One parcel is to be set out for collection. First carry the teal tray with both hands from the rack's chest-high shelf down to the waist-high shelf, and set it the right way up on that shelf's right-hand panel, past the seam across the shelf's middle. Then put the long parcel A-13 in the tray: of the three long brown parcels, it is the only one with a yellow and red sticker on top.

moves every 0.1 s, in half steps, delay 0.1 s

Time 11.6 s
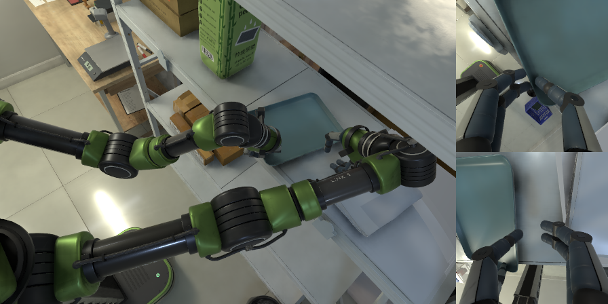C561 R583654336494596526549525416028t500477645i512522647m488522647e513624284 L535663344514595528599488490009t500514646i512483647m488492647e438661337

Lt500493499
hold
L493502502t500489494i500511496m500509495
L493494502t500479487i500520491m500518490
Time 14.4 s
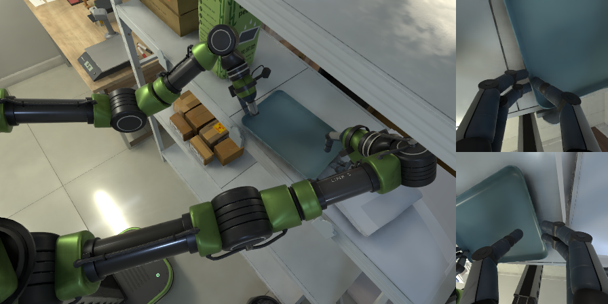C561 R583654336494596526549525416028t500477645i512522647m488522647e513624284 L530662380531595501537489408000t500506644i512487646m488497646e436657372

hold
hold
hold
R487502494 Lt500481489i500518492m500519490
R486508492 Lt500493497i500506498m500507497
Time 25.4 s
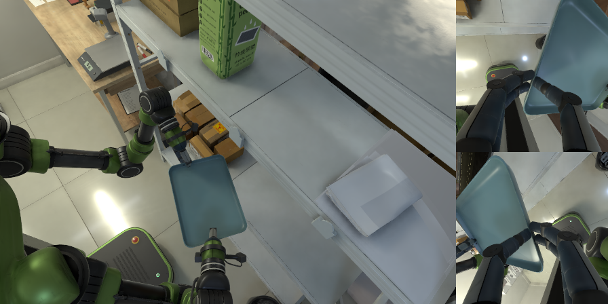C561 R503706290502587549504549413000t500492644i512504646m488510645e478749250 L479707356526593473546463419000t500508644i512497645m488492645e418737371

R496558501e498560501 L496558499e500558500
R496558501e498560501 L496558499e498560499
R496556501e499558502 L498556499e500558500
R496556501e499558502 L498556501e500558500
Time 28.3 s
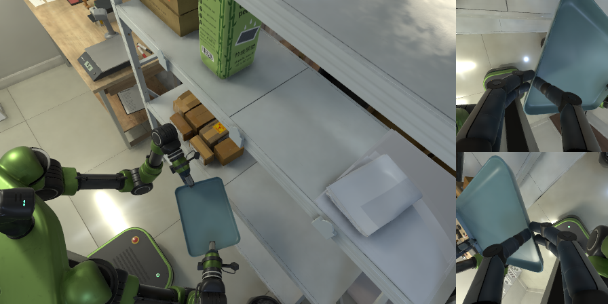C561 R504755291502587550504549413000t500492644i512504646m488510645e479798251 L480755357526593473546463419000t500508644i512497645m488492645e418785371

R570556546496496501500 L559556539500494500500
R585566551494494498500 L571566542500492500500
R594572554492492498500 L577574544502490501500
R601576554492490498500 L580576541501488502500i500517491m500527485
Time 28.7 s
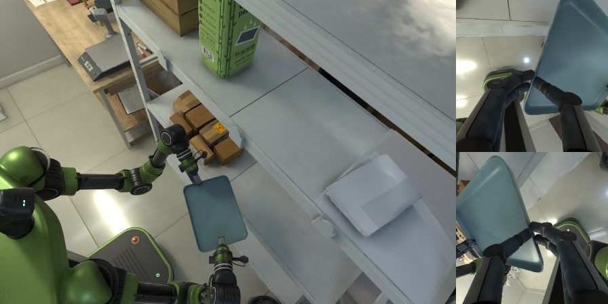C561 R515764297500588547507547412000t500492644i512504646m488510645e477799258 L489764363526593474549464420000t500508644i512497645m488492645e417787372

R603576552490490497500 L580576539502488501500
R607576553491488495500 L581574537502488501500
R607574553491488495500 L581574537502486501500
R609572554491488495500 L583572536502486501500
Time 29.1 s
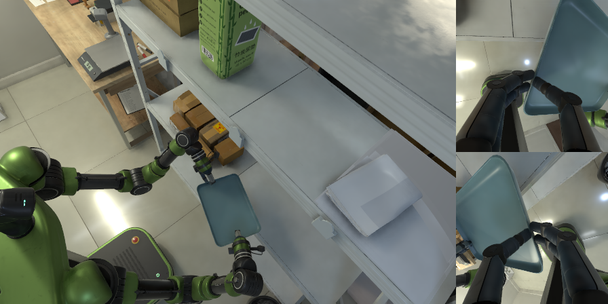C561 R530774304498590543512543410000t500493644i512504646m488509644e479798262 L501775368525594476553466423000t500508644i512496645m488492645e418786372

R609570554489488495500 L585570536502486501500
R609570554490488493500 L585570536502486499500
R609568554490488493500 L585570536504486499500
R609568554490488493500 L584568534504486499500
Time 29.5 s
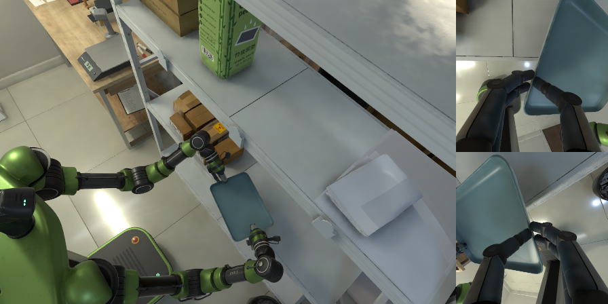C561 R548786313497593537519537409000t500493644i512504646m488509644e485793267 L514786374525594478559467426000t500508644i512496645m488492645e420783372

R609568554490488493500 L584568534504486499500
R603570552492488493500 L581568531502488499500
R598570549492488491500 L577570530502488499500
R585568543494490492500 L567570527502490499500
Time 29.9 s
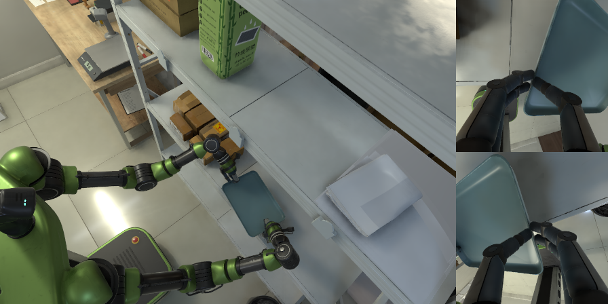C561 R568799322497595532527531409000t500493644i512504646m488509644e496780274 L530799381526595482564469430000t500508644i512496646m488492645e427774374

R573566537494492494500 L556566521502490499500
R556560529495494494500 L543560517
R541554523495494494500 L534554512501494498500
R524544516 L522544509501494498500
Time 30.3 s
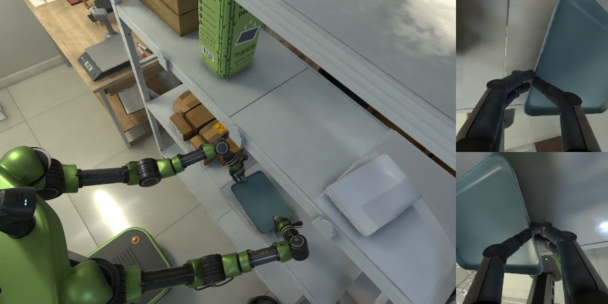C561 R579809327497596528532528409000t500493644i512505647m488509644e501770277 L538809384526595484567470432000t500508644i512496646m488492645e430767375

R514534510 L513534504
R505522506 L504520501
hold
Rt500526483m500478488
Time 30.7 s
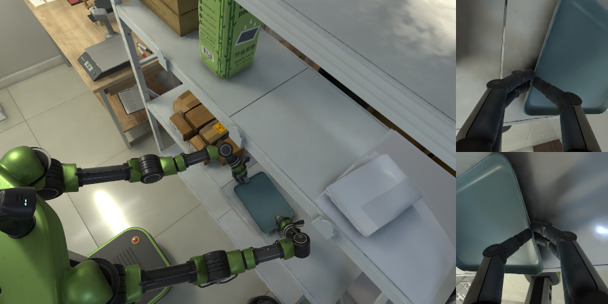C561 R583816329498596527534526410000t500493644i512505647m488509645e505764278 L541816385526595484568470433000t500508644i512496646m488491645e433761375

hold
hold
R496496501t500520488i500483491m500483491 L496498499500500500500t500480489i500514493m500521489
R496494501t500507497i500494498m500494498 L496496499t500493497i500505498m500508497
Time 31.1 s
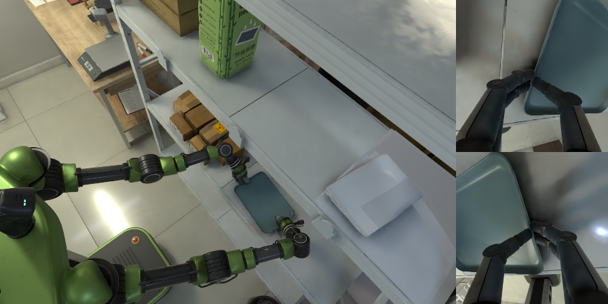C561 R583816329499596527534526410000t500493644i512505647m488509645e505763278 L542816385527595485568470433000t500508644i512496646m488492645e433761375

R496492501t500499500i500501500m500501500 L496494499t500501500i500499500m500499500
R494486500t500498500i500502500m500502500 L496488499t500502500i500498500m500498500
R494474500t500497500i500503500m500503500 L498472501502502499500t500503500i500497500m500497500
R495458496t500496500i500503500m500503500 L499456504507504498500t500504500i500496500m500496500
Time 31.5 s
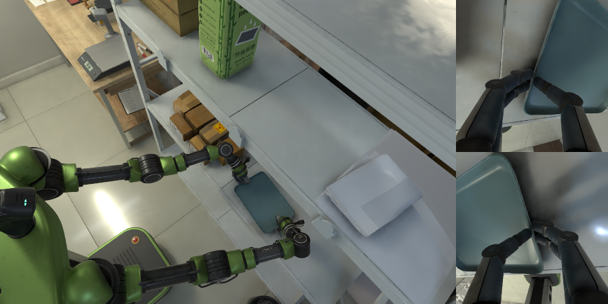C561 R583815329499596527534526410002t500491644i512508647m488513645e505764278 L542815385526595485568470433002t500510644i512493646m488489646e433761375

R501440482506502502500t500487501i500517499m500514501 L501452511514510494500t500513500i500483500m500487500
R504430466513504504500t500483501i500523498m500522501 L506458516524518490500t500521501i500475499m500476500
R500432452522508509500t500485501i500519499m500517501 L510468524533524489500t500527501i500471500m500471500
R490442445529512513500i500509500m500506500 L514472529538528486500t500529501i500470500m500471500
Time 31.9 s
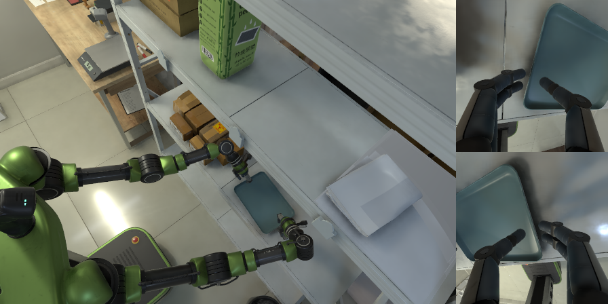C561 R584807326498595531533530410030t500478645i512523646m488527646e505764277 L543809388529595491563474427033t500525645i512477646m488474646e434760375

R479454444531512516500t500496500m500498500 L515476532541528487500t500529500i500471500m500473500
R473462446528510517500t500498500 L515476532542528486500t500528500i500472500m500475500
R469466449526506516500i500499500 L514480529542528486500t500518499m500483500
R468470455523504515500 L514482529543530488500
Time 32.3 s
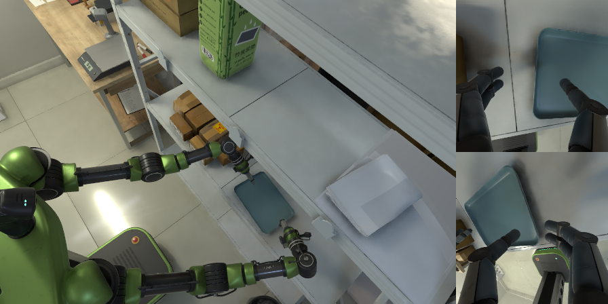C561 R581799317492588547523548415039t500472645i512528647m488528646e503770267 L547805394536593509547490412106t500562646i512440647m488439647e436756375

R472474462519502512500 L516482530543530488500
R476480470514502510500 L516484530543530488500t500501500
R484484478 L514484531543528490500
L512484531543528490500
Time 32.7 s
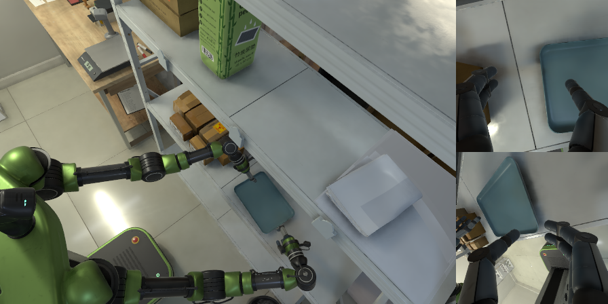C561 R577796312488583555519556419039t500471645i512528647m488528646e502773263 L550803398544587522534507406111t500565645i512437646m488436647e437754374

L510482530545530491500
L508482530544530492500
L506480529544530492500
L505478531544530494500
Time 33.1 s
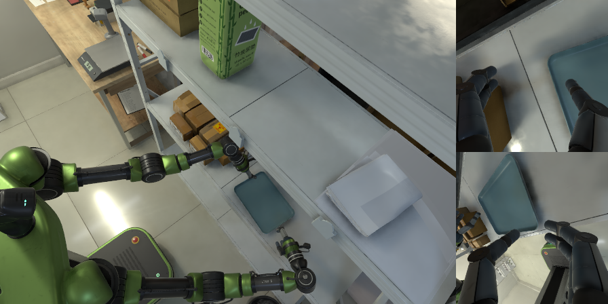C561 R577795311487582555519557420039t500471645i512528647m488528646e501774262 L552801403552578534519529406112t500565645i512437646m488436647e437754373

L503478530544530494500
L503476530543530496500
L503474530543530496500
L503472532545530497500
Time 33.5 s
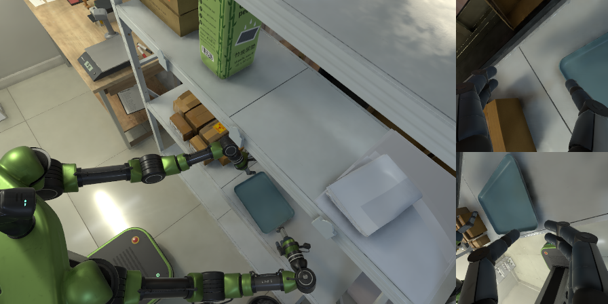C561 R577795311487582555519557420039t500471645i512528647m488528646e501774262 L554797409561567542505550414112t500565645i512437646m488436647e436756373

L503470532544530499500
L501470532544530499500
L501466530544530501500
L501464530544530501500
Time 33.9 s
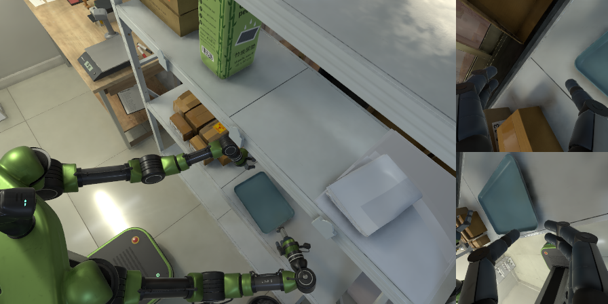C561 R577795311487582555519557420039t500471645i512528647m488528646e501774262 L555792414569556546492569428112t500565645i512437646m488436647e436757373

L501462530543530503500
L501462532543530505500
L497462530541530508500
L495462530543530511500
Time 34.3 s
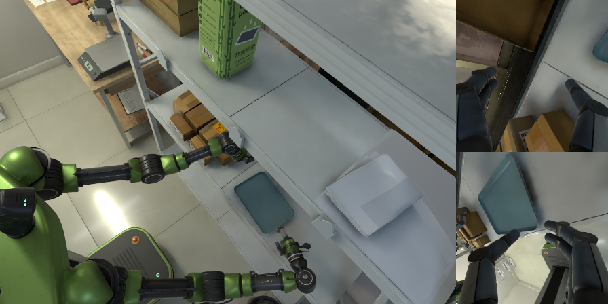C561 R577795311487582555519557420039t500471645i512528647m488528646e501774262 L556787419576546546480584449112t500565645i512437646m488436647e436758374

L489462530542530513500
L484464531540530514500
L479466533538530518500
L473470534537530522500
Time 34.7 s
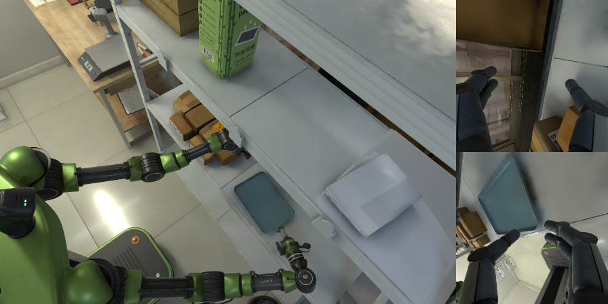C561 R577795311487582555519557420039t500471645i512528647m488528646e501774262 L555781424580542542467591474112t500565645i512437646m488436647e435757375

L469470534537530524500
L464474535534530525500
L458478535533530529500
L455482537533528529500
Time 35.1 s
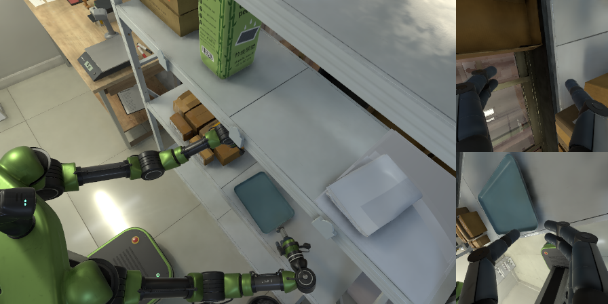C561 R577795311487582555519557420039t500471645i512528647m488528646e501774262 L550777430581545536451587502112t500565645i512437646m488436647e435756378

L451488537532528531500
L449492537532528533500
L447496536531526535500
L447498536529526534500
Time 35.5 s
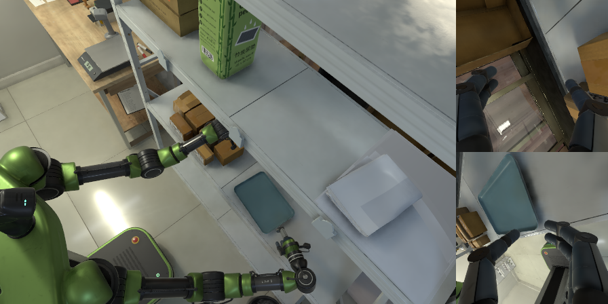C561 R577795311487582555519557420039t500471645i512528647m488528646e501774262 L543775435578554532438575525112t500565645i512437646m488436647e433757380

L447502536529526534500
L445506538529526536500
L443508537528526538500
L441510536528524538500
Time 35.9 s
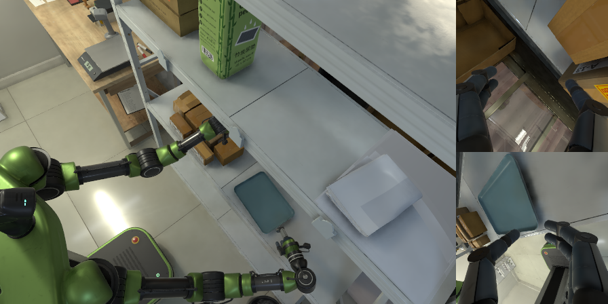C561 R577795311487582555519557420039t500471645i512528647m488528646e501774262 L534776441571563530431556546112t500565645i512437646m488436647e432759382

L441512536526524539500
L439516536526524539500
L439518536524524539500
L439524536523524540500
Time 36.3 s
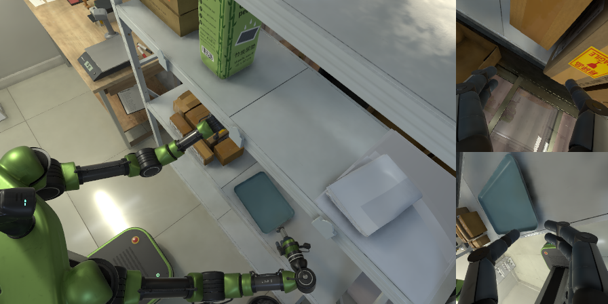C561 R577795311487582555519557420039t500471645i512528647m488528646e501774262 L526779446562572531429536560112t500565645i512437646m488436647e431761383

L441524535520524537500
L445528531518522537500
L450528527515520532500
L456528522513516527500
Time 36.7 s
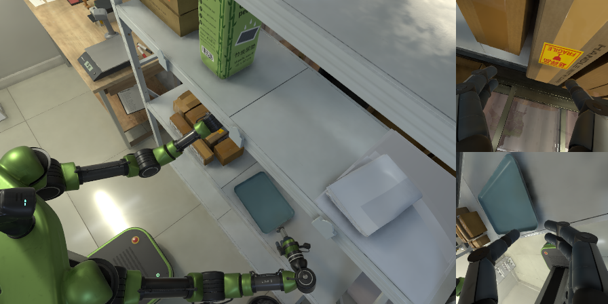C561 R577795311487582555519557420039t500471645i512528647m488528646e501774262 L517783451550581532432514572112t500565645i512437646m488436647e428764384

L463524518510512522500
L470522516507510517500
L480512511
L488506507503504505500
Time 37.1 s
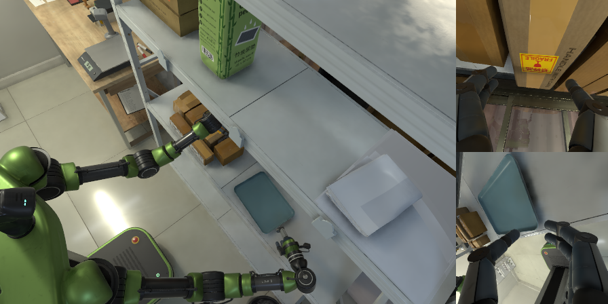C561 R577795311487582555519557420039t500471645i512528647m488528646e501774262 L511787454542584533437502577112t500565645i512437646m488436647e426767384

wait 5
R498498501 L498500499
hold
hold
L498498499
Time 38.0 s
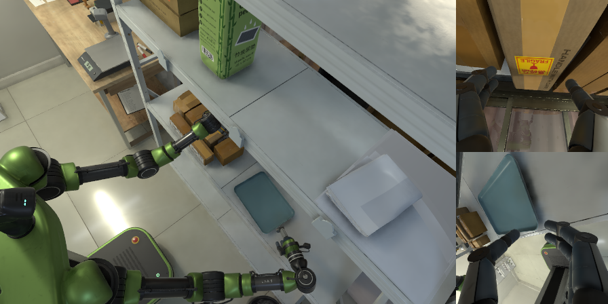C561 R577795311487582555519557420039t500471645i512528647m488528646e501773262 L511788455541585533437500578112t500565645i512437646m488436647e426768384

L498498499
R498496499
hold
L498500499
L504508501499498498500
L508514502495498496500
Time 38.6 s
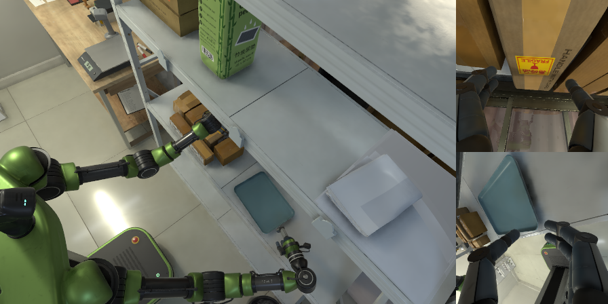C561 R577795311487582555519557420039t500471645i512528647m488528646e502773262 L511789455542585533437501578112t500565645i512437646m488436647e426768384

L508518502492498493500
L503518503490498493500
L499514502
L495508503
